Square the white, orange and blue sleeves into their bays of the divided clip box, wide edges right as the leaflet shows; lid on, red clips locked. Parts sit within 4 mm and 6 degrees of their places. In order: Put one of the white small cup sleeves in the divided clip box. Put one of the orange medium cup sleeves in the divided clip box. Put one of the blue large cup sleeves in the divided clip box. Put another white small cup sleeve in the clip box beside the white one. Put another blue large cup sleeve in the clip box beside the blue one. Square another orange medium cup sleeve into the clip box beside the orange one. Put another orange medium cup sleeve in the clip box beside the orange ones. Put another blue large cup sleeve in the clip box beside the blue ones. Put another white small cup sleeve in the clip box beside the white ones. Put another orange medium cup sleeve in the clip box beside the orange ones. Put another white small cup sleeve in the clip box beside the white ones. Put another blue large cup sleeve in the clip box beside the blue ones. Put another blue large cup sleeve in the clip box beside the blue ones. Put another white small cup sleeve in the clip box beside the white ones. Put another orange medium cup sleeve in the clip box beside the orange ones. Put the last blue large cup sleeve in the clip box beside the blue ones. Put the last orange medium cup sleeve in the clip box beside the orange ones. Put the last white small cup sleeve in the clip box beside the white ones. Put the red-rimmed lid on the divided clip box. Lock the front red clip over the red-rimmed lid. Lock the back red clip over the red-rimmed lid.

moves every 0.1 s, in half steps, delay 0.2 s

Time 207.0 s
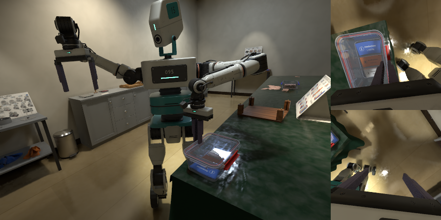C518 R402527428500600500400500500128e378482496 L532598415500600500429499570013e603513434

L500506500
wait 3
L500500500500500500510
L500500500500500500505
hold
hold
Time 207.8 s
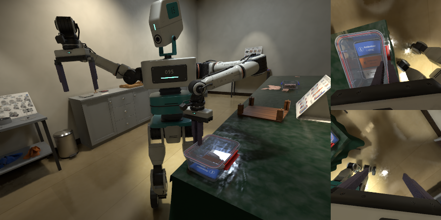C518 R402527428500600500400500500128e378482496 L532600415500600500429500570013e603515434

L500496500
L500478500e500482502
L500460500498500498540
L502458500486500487540
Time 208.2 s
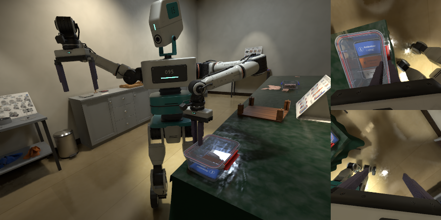C518 R402527428500600500400500500128e378482496 L532599415500600500429500570018e603513434

L502462498474500475540
L498462502468500465540
L490466508465500461540
L490484510461500460540
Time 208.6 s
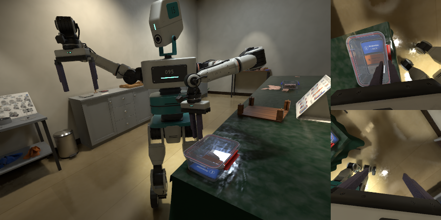C518 R402527428500600500400500500128e378482496 L532590415513598487430518569037e593504431

L492504509462500462540
L497514504469500470533
L503514496480500478500e425504496
L505510495490500488500
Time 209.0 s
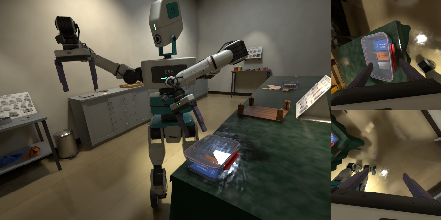C518 R402527428500600500400500500128e378482496 L531587417537585463439552560107e573500427

hold
hold
hold
hold
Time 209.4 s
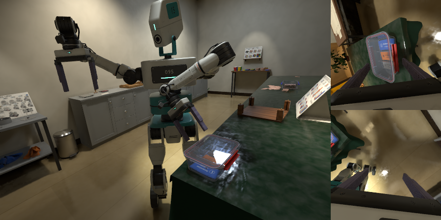C518 R402527428500600500400500500128e378482496 L531589416546576455445564554121e562501427

L519530483
L535556468
L532548471
L520524481
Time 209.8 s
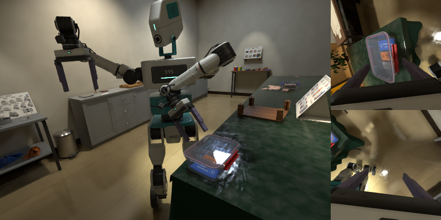C518 R402527428500600500400500500128e378482496 L534594413546577455445564554121e565504426

L513508486
L510502488
L508500491
hold
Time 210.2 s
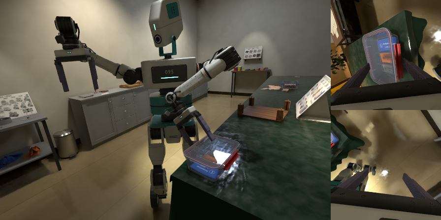C518 R402527428500600500400500500128e378482496 L538599410546577455445564554121e568506425

L500498502
L497494504
L495490505
L495488505
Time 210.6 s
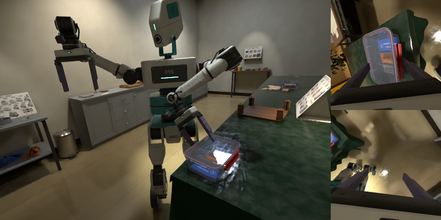C518 R402527428500600500400500500128e378482496 L539599409546577455445564554121e569505426

L495488505
L495486503
L495488503
L497490504
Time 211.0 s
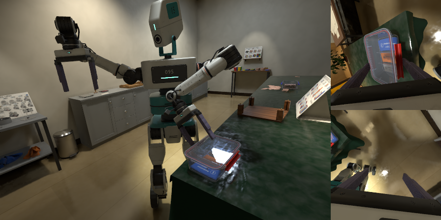C518 R402527428500600500400500500128e378482496 L538596410546577455445564554121e569504426

L497488504
L498486502
L493484507
L487488514
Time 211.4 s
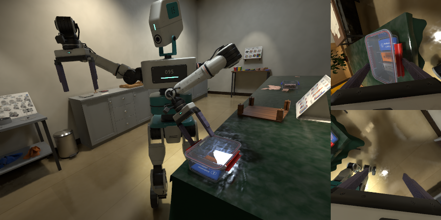C518 R402527428500600500400500500128e378482496 L537593410546577455445564554121e569502426

L483502517e476498499
L485518513
L505532497
L522536480
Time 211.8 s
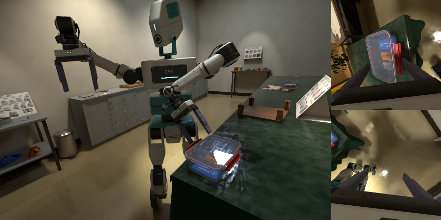C518 R402527428500600500400500500128e378482496 L534592413546577455445564554121e565502426

L523518478
L513494486
L503480496
L498478502
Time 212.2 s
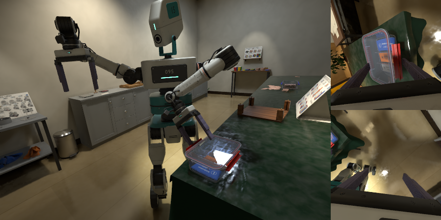C518 R402527428500600500400500500128e378482496 L537598410546577455445564554121e567505426

L500482500505500505500
L505486497510500512500
L510490492517500517500
L512496488523500521500
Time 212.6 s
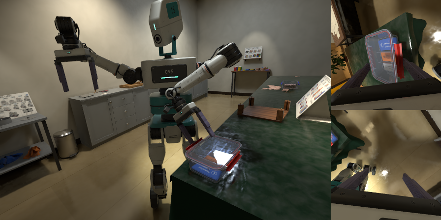C518 R402527428500600500400500500128e378482496 L538594410545578456444562555121e570502426

L515500485524500523500
L515502485522500525500
L515504485520500522500
L515504487519500520500
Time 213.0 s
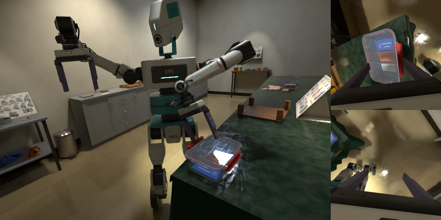C518 R402527428500600500400500500128e378482496 L540592407532590470436544563121e587501430

L505492495
L495478503504500503500e503484507
L493470507
L498470502
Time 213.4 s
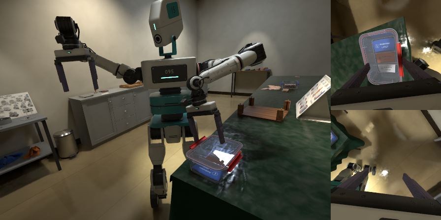C518 R402527428500600500400500500128e378482496 L543592405518597482431526568121e599503434

L502482500
L500492500
L500498500
hold
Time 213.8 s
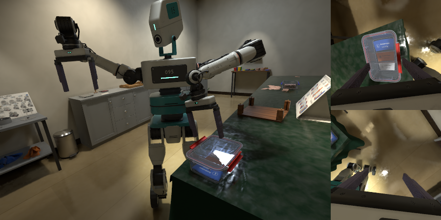C518 R402527428500600500400500500128e378482496 L542587406518597482431526568121e599499435

hold
L518488481517498517500
L538476462536498535500
L550482450544500545500
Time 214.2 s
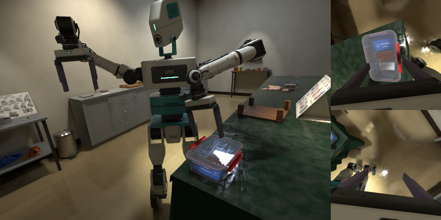C518 R402528428500600500400500500128e378482496 L543585404514598487430519569121e603500437

L553496447544500545500
L548504450537500540500
L538508458531500532500
L533512466525500527500
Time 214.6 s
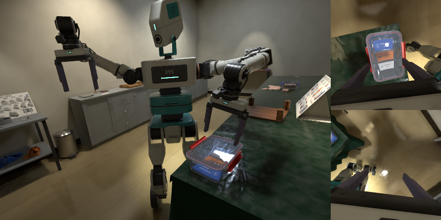C518 R402527428500600500400500500128e378482496 L553583395484597517430477568121e612508440

L531512467524500525500
L526514472522500523500
L518520481519500520500
L512524488515500515500
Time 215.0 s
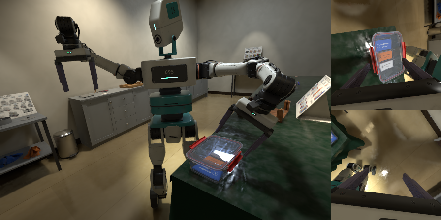C518 R402527428500600500400500500128e378482496 L561586387462584538440446559121e604521434

L507520493512500510500
L503510496505500505500
L500504498
hold
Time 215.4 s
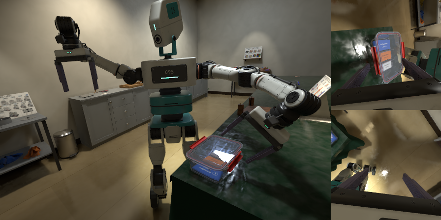C518 R402527428500600500400500500128e378482496 L562589385454576545446435554121e593528429

hold
L500500498500500500500
hold
hold
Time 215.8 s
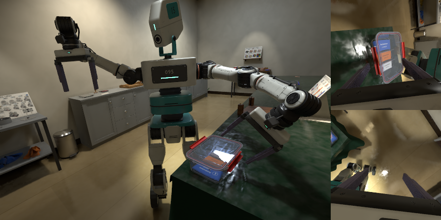C518 R402527428500600500400500500128e378482496 L562590385454577545446436554121e593527429

L484530517
L470556531
L474546528e532512514
L483522517e520500512
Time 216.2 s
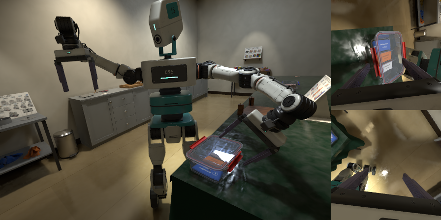C518 R402527428500600500400500500128e378482496 L560594387455577545446436554121e595528430

L485508513500498500500e515498505
L488504512
L493502507
L497500504
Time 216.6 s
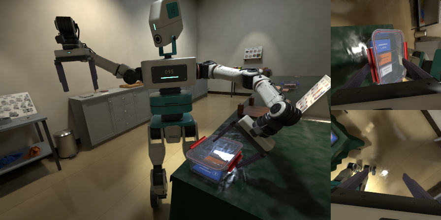C518 R402528428500600500400500500128e378482496 L556599392454577545445436554121e601530433

L500496500
L503494496
L505490495
L505488495
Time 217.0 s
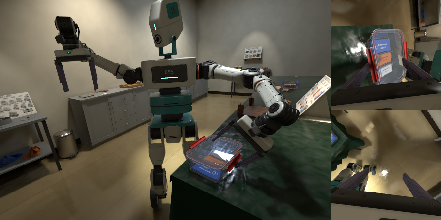C518 R402527428500600500400500500128e378482496 L556598392454577545445436554121e601530433

L505486495
L503486496
L503488496
L503490496
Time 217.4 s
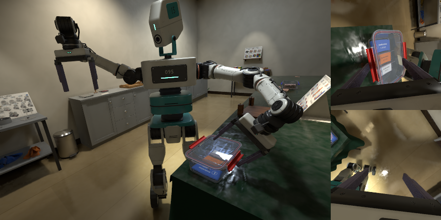C518 R402527428500600500400500500128e378482496 L557596391454577545445436554121e601528433

L502488498
L502486498
L507484493
L515488487
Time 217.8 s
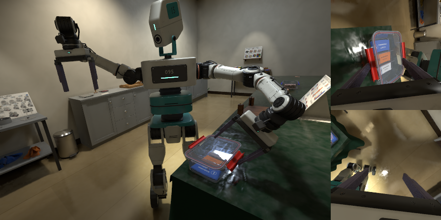C518 R402527428500600500400500500128e378482496 L557593390454577545445436554121e601528433

L517502483
L513518486
L495532505
L479538523
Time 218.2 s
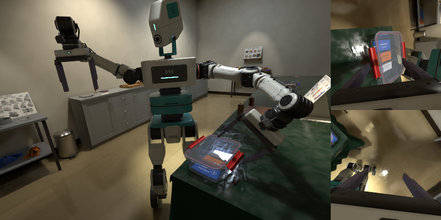C518 R402527428500600500400500500128e378482496 L560592387454577545445436554121e598528431

L480518521
L488494512
L497480504
L502478498
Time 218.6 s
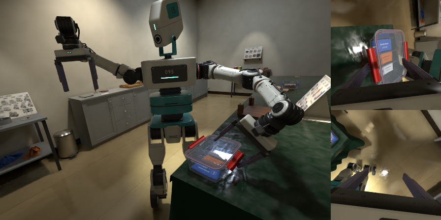C518 R402527428500600500400500500128e378482496 L557597391454577545445436554121e600530432

L500480498495500495500e511476504
L495486503488500488500e526464511
L492490509483500483500
L488494512480500478500
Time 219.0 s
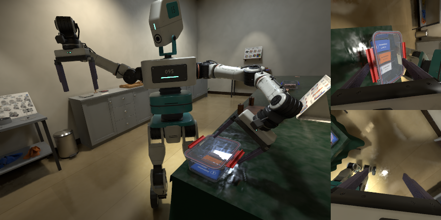C518 R402527428500600500400500500128e378482496 L557593391456579543443439555121e602527433

L485498513478500477500
L485502515478500477500
L484506517477500479500
L485504513481500482500
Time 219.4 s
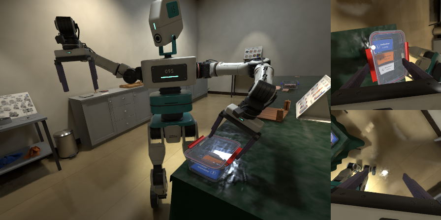C518 R402527428500600500400500500128e378482496 L554592393471591529435459564121e610519438

L495490505490502490500
L505476497
L505470495500500500500
L503470496
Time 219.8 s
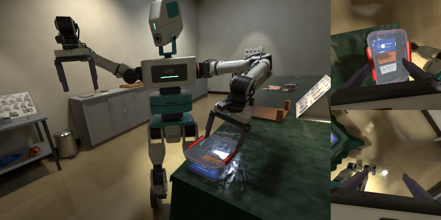C518 R402527428500600500400500500128e378482496 L552591395482597518431474568121e612514440

L500480500
hold
hold
hold
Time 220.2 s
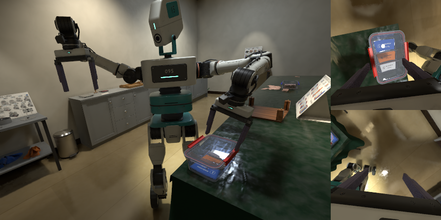C518 R402527428500600500400500500128e378482496 L552586395482597518431474568121e612512440

hold
L510468512495500495500e508472512
L521436526490500488500
L539428554487500485500
L553438575485500485500
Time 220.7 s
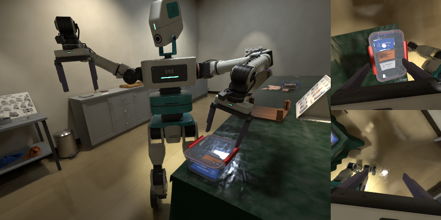C518 R402528428500600500400500500128e378482496 L555579397486598514430480569121e615507443

L556452582485500485500
L551464577488500486500
L538478558494500489500
L526488535497500493500
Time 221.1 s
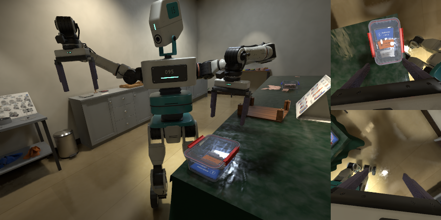C518 R402527428500600500400500500128e378482496 L565569412495600503429495570121e625503455

L513496517499500496500
hold
hold
L500500500502500500500
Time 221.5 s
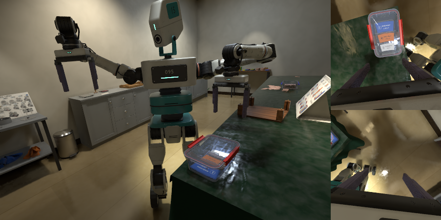C518 R402527428500600500400500500128e378482496 L569567419500600499429501570121e630503463

hold
hold
hold
hold
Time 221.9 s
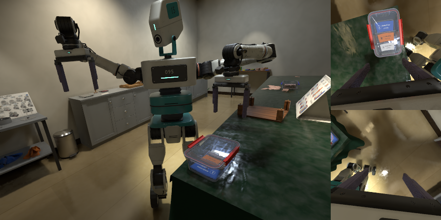C518 R402527428500600500400500500128e378482496 L569567419500600500429500570121e630503463

hold
hold
hold
hold
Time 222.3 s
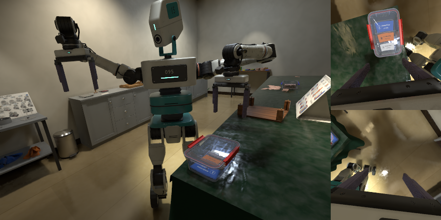C518 R402527428500600500400500500128e378482496 L569567419500600500429500570121e630503463

hold
hold
hold
hold
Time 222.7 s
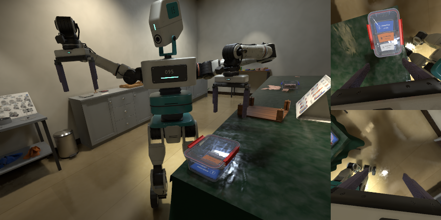C518 R402527428500600500400500500128e378482496 L569567419500600500429500570121e630503463

done
